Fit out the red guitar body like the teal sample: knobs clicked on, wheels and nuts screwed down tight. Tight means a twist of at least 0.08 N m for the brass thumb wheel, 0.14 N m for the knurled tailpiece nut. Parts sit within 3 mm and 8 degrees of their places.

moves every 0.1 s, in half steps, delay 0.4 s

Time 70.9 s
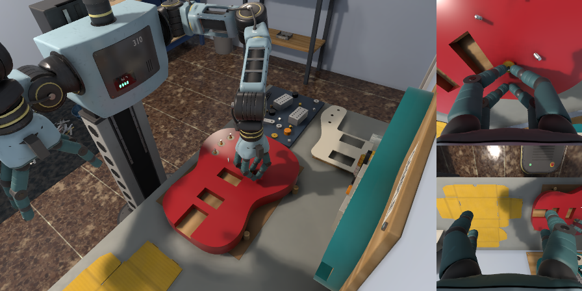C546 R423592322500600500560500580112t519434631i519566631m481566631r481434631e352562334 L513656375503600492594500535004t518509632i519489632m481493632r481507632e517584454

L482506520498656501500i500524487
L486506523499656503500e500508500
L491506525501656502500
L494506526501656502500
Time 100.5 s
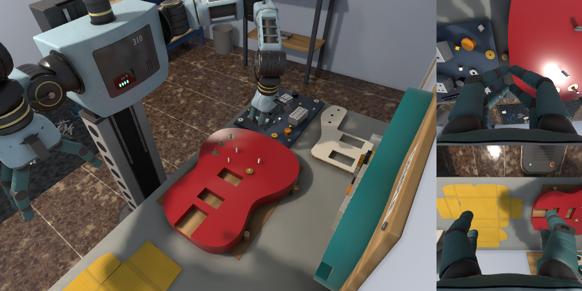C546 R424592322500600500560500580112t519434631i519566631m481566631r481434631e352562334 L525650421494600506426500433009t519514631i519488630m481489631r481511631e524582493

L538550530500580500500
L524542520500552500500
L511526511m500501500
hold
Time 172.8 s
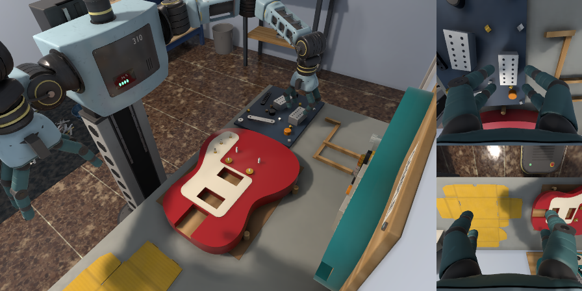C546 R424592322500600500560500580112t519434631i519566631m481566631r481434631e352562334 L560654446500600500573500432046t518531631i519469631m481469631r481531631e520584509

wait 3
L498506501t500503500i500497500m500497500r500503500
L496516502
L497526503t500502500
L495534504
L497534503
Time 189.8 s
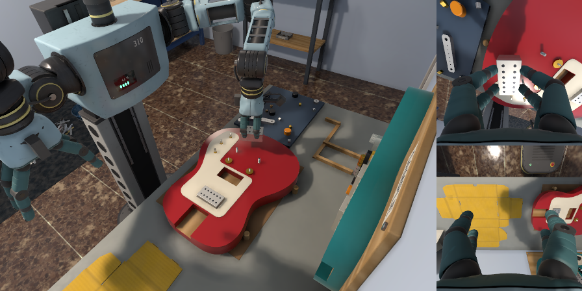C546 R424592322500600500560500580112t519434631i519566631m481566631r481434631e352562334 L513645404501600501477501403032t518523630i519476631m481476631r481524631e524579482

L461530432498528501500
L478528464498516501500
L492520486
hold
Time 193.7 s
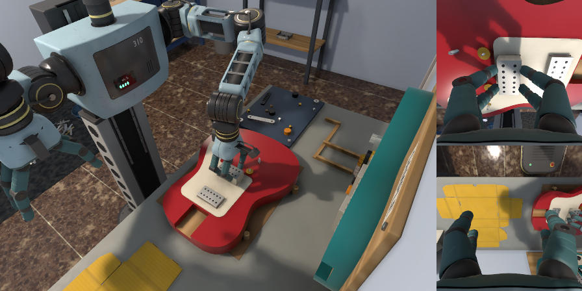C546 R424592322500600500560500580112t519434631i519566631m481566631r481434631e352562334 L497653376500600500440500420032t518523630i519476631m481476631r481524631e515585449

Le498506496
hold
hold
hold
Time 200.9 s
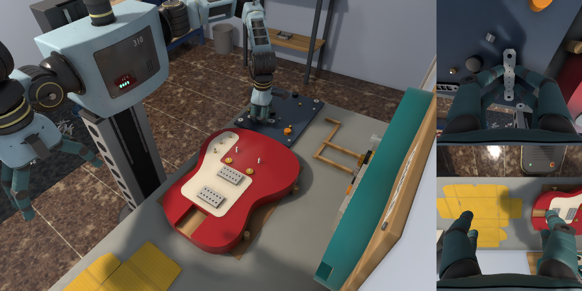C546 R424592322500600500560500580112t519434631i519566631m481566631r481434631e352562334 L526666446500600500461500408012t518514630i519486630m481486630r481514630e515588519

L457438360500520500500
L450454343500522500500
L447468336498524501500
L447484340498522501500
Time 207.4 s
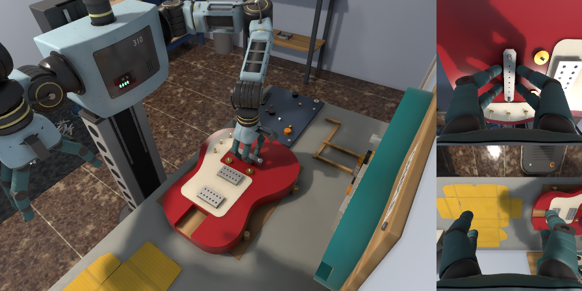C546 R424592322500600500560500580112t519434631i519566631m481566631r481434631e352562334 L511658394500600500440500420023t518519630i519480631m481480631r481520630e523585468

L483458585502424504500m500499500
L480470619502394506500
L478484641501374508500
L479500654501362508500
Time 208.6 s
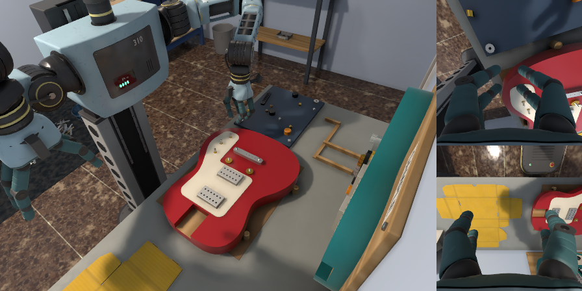C546 R424592322500600500560500580112t519434631i519566631m481566631r481434631e352562334 L505653436495600494563499422026t518521630i519479631m481479631r481521631e519584511

hold
hold
hold
hold
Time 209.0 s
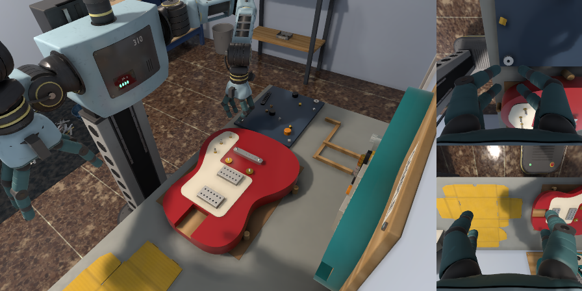C546 R424592322500600500560500580112t519434631i519566631m481566631r481434631e352562334 L505658443495600493579500439026t518521630i519479631m481479631r481521631e513588522

hold
L498500501
hold
L498500501
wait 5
L498510501
L499522503
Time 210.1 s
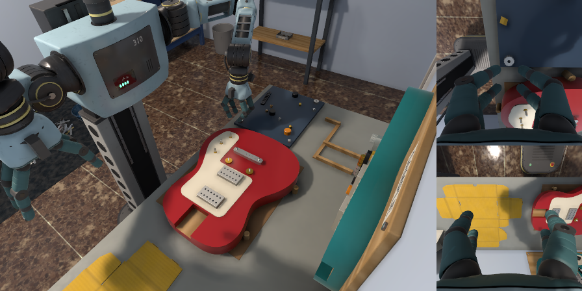C546 R424592322500600500560500580112t519434631i519566631m481566631r481434631e352562334 L505659443495600493579500439026t518521630i519479631m481479631r481521631e513588522

L499532503
L499534503
Le506500493
L498512501
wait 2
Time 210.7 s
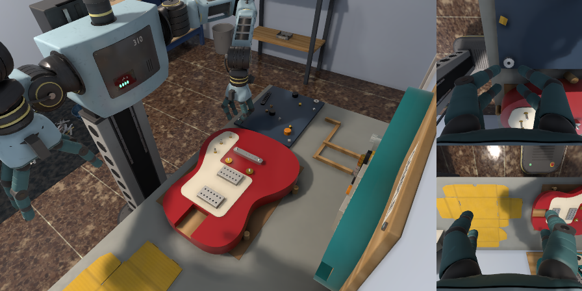C546 R424592322500600500560500580112t519434631i519566631m481566631r481434631e352562334 L505661443495600493579500439026t518521630i519479631m481479631r481521631e513588521

hold
hold
Lt500496500i500504500m500504500r500496500
hold
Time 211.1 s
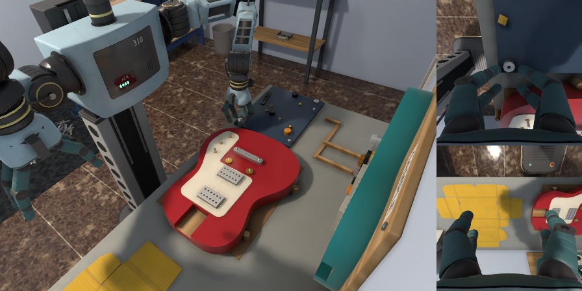C546 R424592322500600500560500580112t519434631i519566631m481566631r481434631e352562334 L505664443495600493579500439026t518521630i519479631m481479631r481521631e514588521

Li500504500m500504500
Lt500497500i500504500m500504500r500496500
Lt500497500i500504500m500504500
Lt500497500i500504500m500504500r500496500
Lt500497500i500504500m500504500r500496500
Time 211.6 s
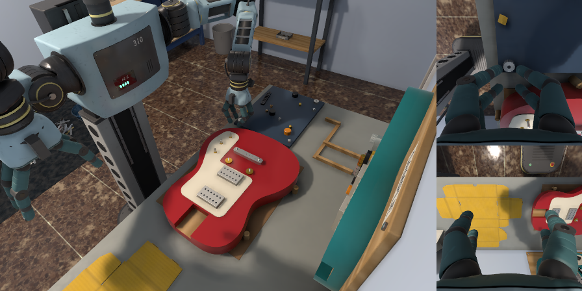C546 R424592322500600500560500580112t519434631i519566631m481566631r481434631e352562334 L505664443495600493579500439019t518518630i519482631m481482631r481518631e514588521

Lt500497500i500504500m500504500
Lt500497500i500504500m500504500r500496500
Lt500497500i500504500m500504500
Lt500497500i500504500m500504500r500496500
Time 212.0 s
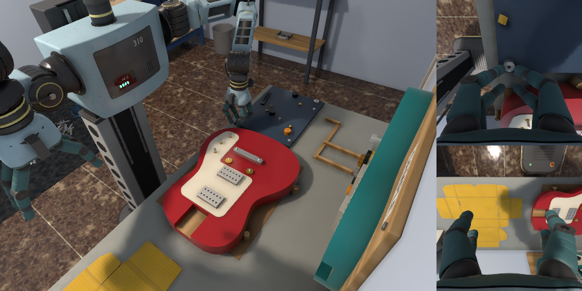C546 R424592322500600500560500580112t519434631i519566631m481566631r481434631e352562334 L505664443495600493579500439011t518514630i519487631m481486631r481514631e514588521

Lt500496500i500504500m500504500r500496500
Lt500502500i500499500m500504500
Li500499500m500504500r500496500
Lt500499500i500501500m500501500r500500501
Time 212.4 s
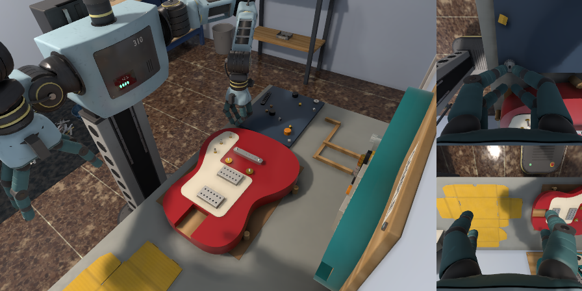C546 R424592322500600500560500580112t519434631i519566631m481566631r481434631e352562334 L505664443495600493579500439005t518511630i519490631m481490631r481510631e514588521

Lt500495499i500506498m500505498r500495498
Lt500492498i500511496m500509495r500491495
Lt500491496i500513494m500512493r500488493
L499496503m500511494r500489494
L499488503
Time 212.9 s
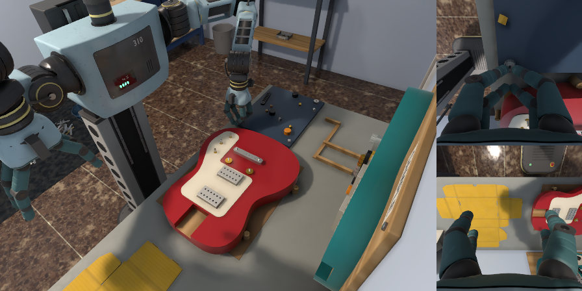C546 R424592322500600500560500580112t519434631i519566631m481566631r481434631e352562334 L505664443495600493579500439004t518512631i519492631m481494631r481508631e514588521

L500472500500498500500
L500450496500496500500
L508434473500478500500
L520424438500448500500
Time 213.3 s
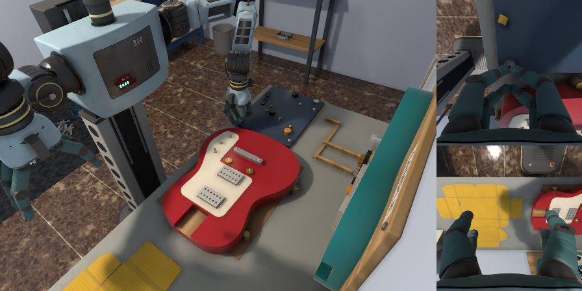C546 R424592322500600500560500580112t519434631i519566631m481566631r481434631e352562334 L505664443495600493579500439002t518510631i519492631m481495630r481506630e514588521

L533428397500414500500
L544438367500386500500e553462372
L550450349498370501500e547464353
L552462344498362501500e534464343
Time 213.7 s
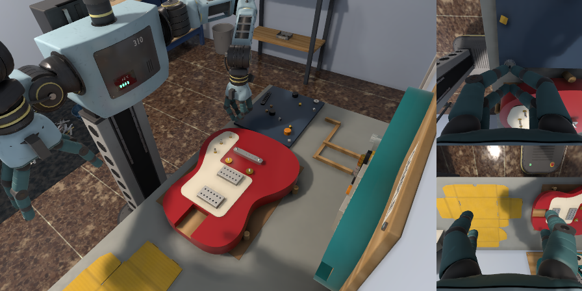C546 R424592322500600500560500580112t519434631i519566631m481566631r481434631e352562334 L505657442495600493583500444002t518510631i519492631m481495630r481506630e515586519

L552472344497360499500
L550484349497360499500
L546494360499366498500
L541506375497378499500
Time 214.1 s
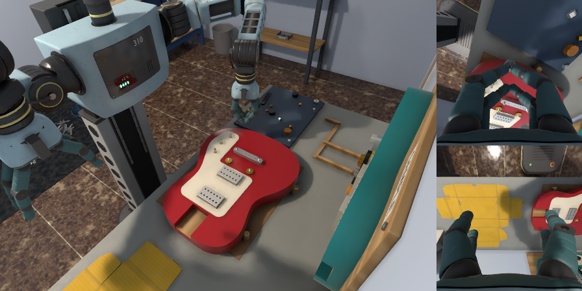C546 R424592322500600500560500580112t519434631i519566631m481566631r481434631e352562334 L513647421500600492600500501002t518510631i519492631m481495630r481506630e523580497

L535516401497402497500
L524524432497428497500
L514524462498456496500
L508518484499478498500
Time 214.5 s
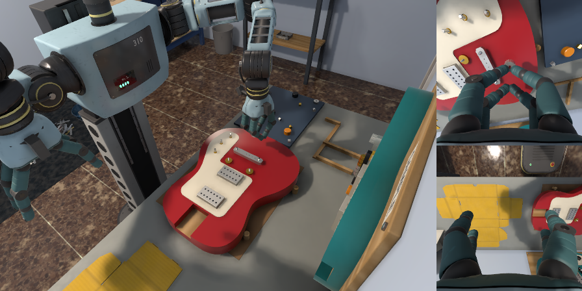C546 R424592322500600500560500580112t519434631i519566631m481566631r481434631e352562334 L521644397505600495572500569002t518510631i519492631m481495630r481506630e523579473

hold
hold
hold
hold
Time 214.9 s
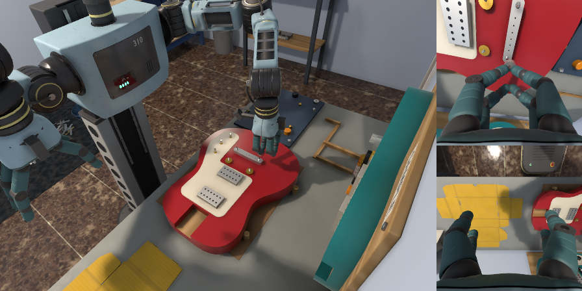C546 R424592322500600500560500580112t519434631i519566631m481566631r481434631e352562334 L524647386507600497541500591002t518510631i519492631m481495630r481506630e521580464

L499498503
hold
L500496504
hold
L500498504
hold
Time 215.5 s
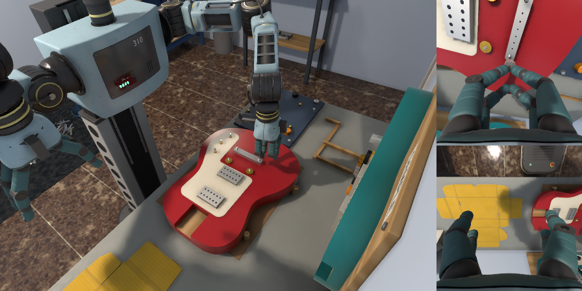C546 R424592322500600500560500580112t519434631i519566631m481566631r481434631e352562334 L525649385508600497538500592002t518510631i519492631m481495630r481506630e521581463

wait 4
L495502504
L490504506
L486506508
L488504507
L492504506
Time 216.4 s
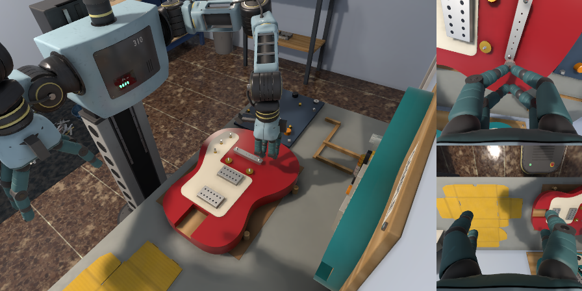C546 R424592322500600500560500580112t519434631i519566631m481566631r481434631e352562334 L525648385508600497538500592002t518510631i519492631m481495630r481506630e521581463

L495504504
L497504503
L499504503
L499506503
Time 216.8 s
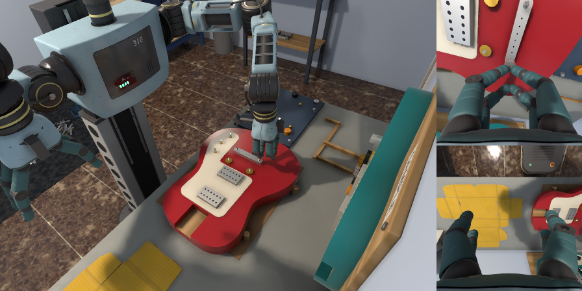C546 R424592322500600500560500580112t519434631i519566631m481566631r481434631e352562334 L523649386508600497538500592002t518510631i519492631m481495630r481506630e521581463

L499508503
L500510504
L500510504
hold
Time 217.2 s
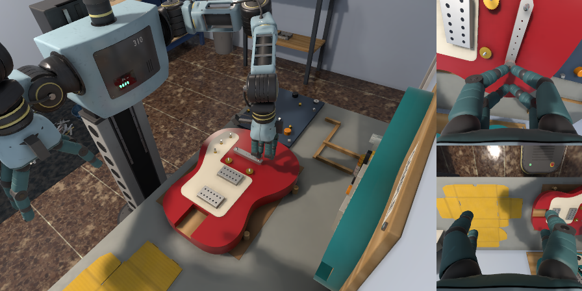C546 R424592322500600500560500580112t519434631i519566631m481566631r481434631e352562334 L523650386508600497538500592002t518510631i519492631m481495630r481506630e521581463

hold
hold
L499504503
L499506503499504498500
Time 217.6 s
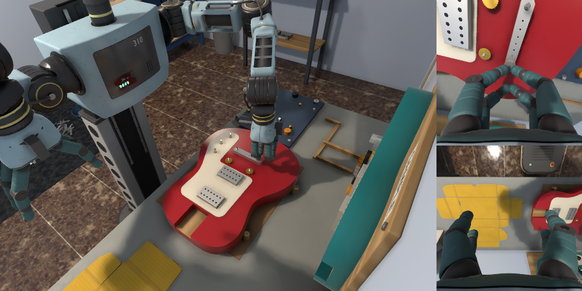C546 R424592322500600500560500580112t519434631i519566631m481566631r481434631e352562334 L523652386508600497538500592002t518510631i519492631m481495630r481506630e521582463

L498508501499522498500
L495508498500550500500
L491508493500586500500
L487508490500618500500
L481506491499640498500
L478506494499650498500e501508502
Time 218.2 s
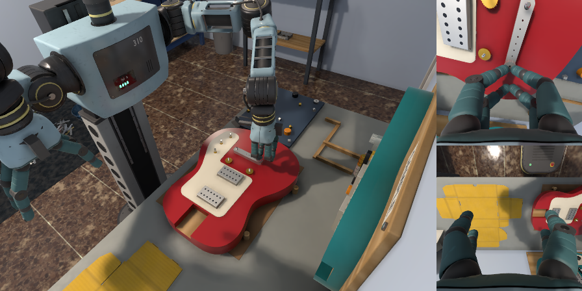C546 R423592322500600500560500580112t519434631i519566631m481566631r481434631e352562334 L523652386508600496541500591002t518510631i519492631m481495630r481506630e521582463

L478506498499652498500e501506502
L477506503500654500500
L477506507500654500500
L477506512498654501500
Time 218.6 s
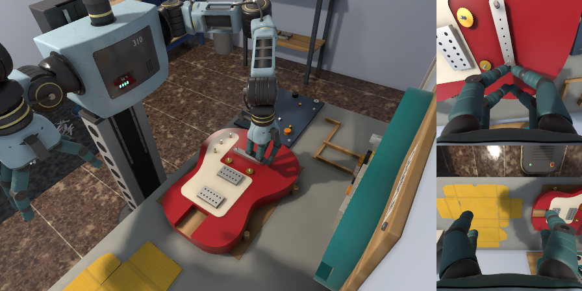C546 R424592322500600500560500580112t519434631i519566631m481566631r481434631e352562334 L521652384504600492588500548002t518510630i519492631m481495630r481506630e521584464

L481506517498652501500
L482506520498652501500
L488506522500652500500
L491506525500654500500
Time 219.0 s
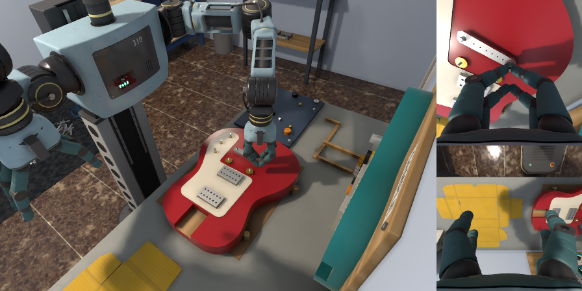C546 R423592322500600500560500580112t519434631i519566631m481566631r481434631e352562334 L517652384498600492595500468002t518510630i519492631m481495630r481506630e521585464

L496506526500654500500
L500506526501654502500
L506506526501654502500e501502497
L510506524501654502500e498498496
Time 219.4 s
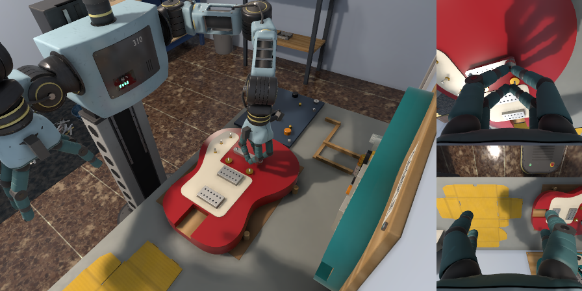C546 R423592322500600500560500580112t519434631i519566631m481566631r481434631e352562334 L514652386493600496540499408002t518510630i519492631m481495630r481506630e522586464

L513506521501654502500
L516506517501652502500
L519506514500652500500
L521506509500654500500
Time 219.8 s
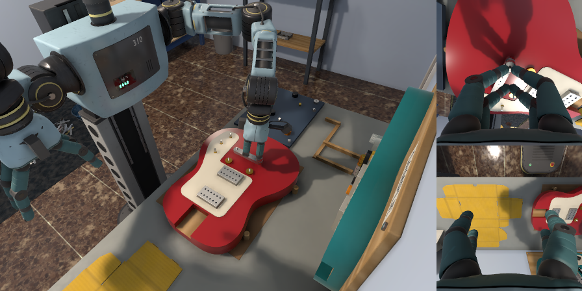C546 R424592322500600500560500580112t519434631i519566631m481566631r481434631e352562334 L514652390493600502468500405002t518510630i519492631m481495630r481506630e522587464

L521504504502654499500
L522504500502654499500
L520504496502654499500
L518504490502654499500
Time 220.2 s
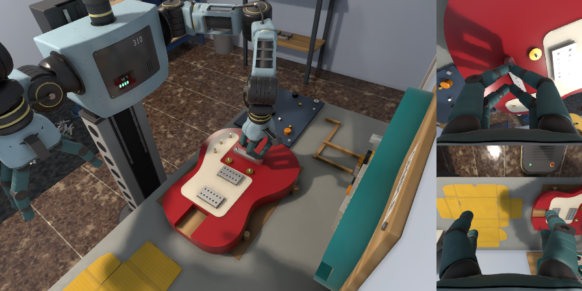C546 R424592322500600500560500580112t519434631i519566631m481566631r481434631e352562334 L517652393498600507405500469002t518510630i519492631m481495630r481506630e522586465

L514504488502654499500
L511504485502650499500
L507504486502630499500
L504504488500604500500
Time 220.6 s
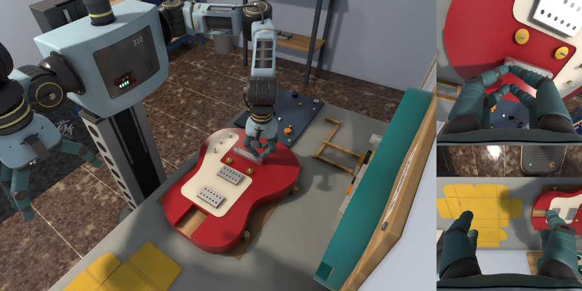C546 R424592322500600500560500580112t519434631i519566631m481566631r481434631e352562334 L521652392504600507409501541002t518510630i519492631m481495630r481506630e522586464

L501504493500566500500
L499504498500536500500e498496496
hold
hold
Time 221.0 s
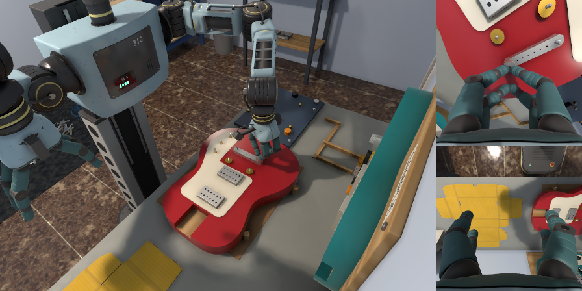C546 R424592322500600500560500580112t519434631i519566631m481566631r481434631e352562334 L523652389508600502473501596002t518510630i519491631m481495630r481506630e522586464

hold
hold
L500502504t501493498i500512495m500509496r500491496
L500500504t501498499i500505497m500501498r500498498
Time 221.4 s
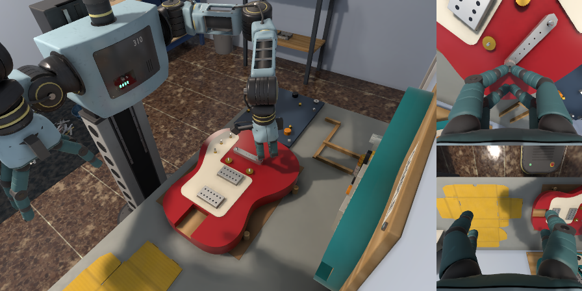C546 R424592322500600500560500580112t519434631i519566631m481566631r481434631e352562334 L523652388508600500494501600002t518510630i519491631m481495630r481506630e522586464

L500496504t501503500i500496499m500493500r500506500
L498494505500496500500t500505501i500494500m500490501r500508501
L499492507500478500500t500506501i500493501
L498494510500452500500t500503501i500496501m500495501
L495498515500414500500t500501500
L492500518500384500500
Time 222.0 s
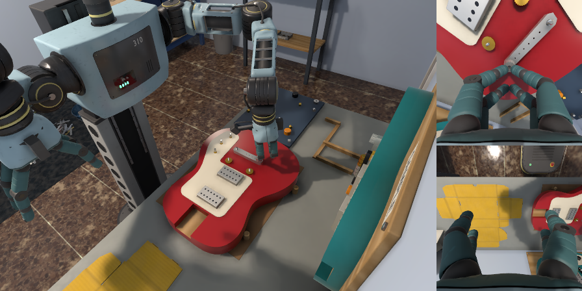C546 R424592322500600500560500580112t519434631i519566631m481566631r481434631e352562334 L523652388508600500495500600005t519511630i519490630m481492630r481509630e522585464

L489500520500364500500
L486498519500354500500
L483498516500350500500
L479500513500350500500
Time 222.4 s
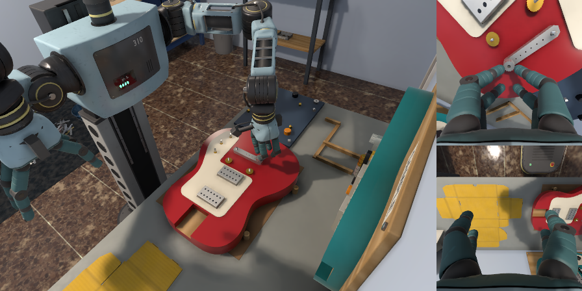C546 R424592322500600500560500580112t519434631i519566631m481566631r481434631e352562334 L523651390508600502467500594014t519515631i519485631m481485631r481514631e522585464

L477500507500350500500e498500496
L477500503500350500500e499498498
L478500498501350502500e499500498
L479500496501350502500e499500498
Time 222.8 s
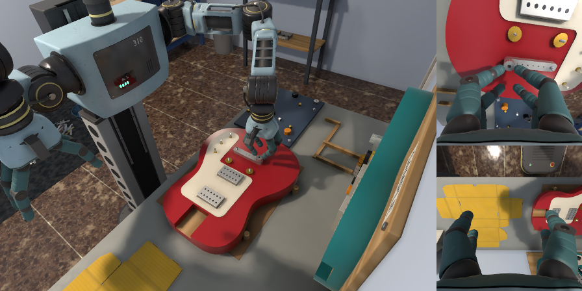C546 R424592322500600500560500580112t519434631i519566631m481566631r481434631e352562334 L521651392504600507409500542014t519515631i519485631m481485631r481514631e522586464

L481500491501350502500
L484498487500352500500
L489498483500352500500
L492498482500350500500
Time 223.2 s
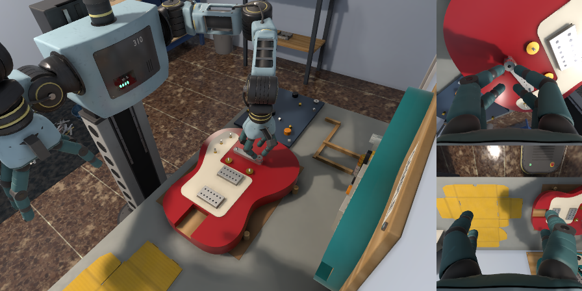C546 R424592322500600500560500580112t519434631i519566631m481566631r481434631e352562334 L516651392496600507412500453014t519515631i519485631m481485631r481514631e522586464

L497500482500350500500
L499500483500350500500
L504500483500350500500
L508498484498350501500
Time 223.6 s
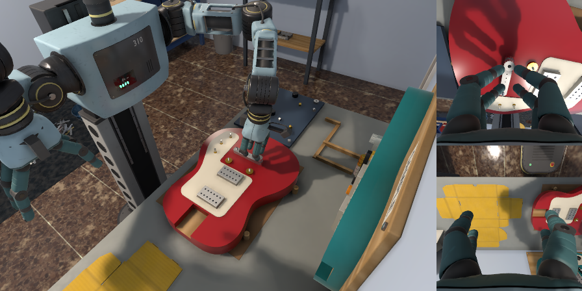C546 R424592322500600500560500580112t519434631i519566631m481566631r481434631e352562334 L514651389492600502474500403014t519515631i519485631m481485631r481514631e522586464

L514498486498350501500e499486498
L517498489498350501500e499486498
L518498492500350500500
L520500496500350500500
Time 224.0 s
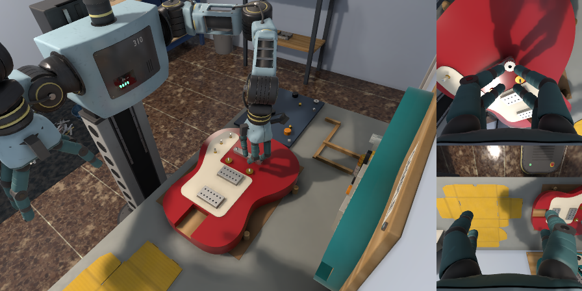C546 R424592322500600500560500580112t519434631i519566631m481566631r481434631e352562334 L515651386493600495553500415014t519515631i519485631m481485631r481514631e522586464

L522500500500350500500
L521500504498354501500
L518498508498374501500
L512498508498400501500
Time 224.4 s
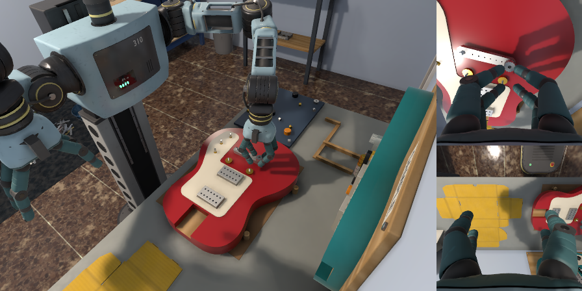C546 R424592322500600500560500580112t519434631i519566631m481566631r481434631e352562334 L517651384498600492596500471014t519515631i519485631m481485631r481514631e522584464

L508498508500436500500
hold
hold
hold
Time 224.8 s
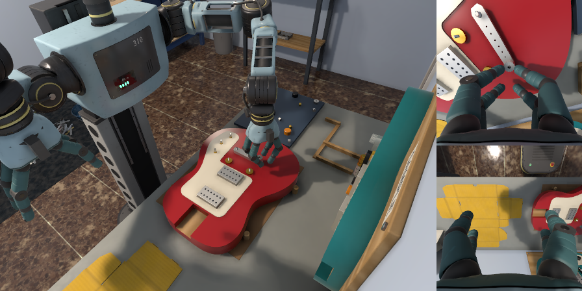C546 R424592322500600500560500580112t519434631i519566631m481566631r481434631e352562334 L521651384505600492586500551014t519515631i519485631m481485631r481514631e521583464

hold
hold
L499502503t500495500i500505500m500505500r500495500
L499506503
